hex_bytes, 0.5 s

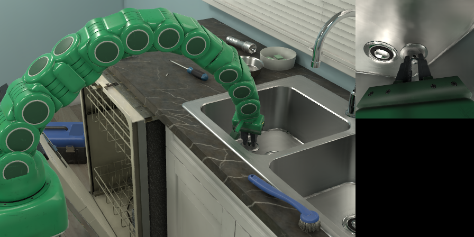R 240 922 1507, 15 93 35, -92 0 40, 19. Camera 974, 0 48 87, 100 0 0

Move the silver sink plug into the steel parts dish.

5DD8072C78117FE843FFF
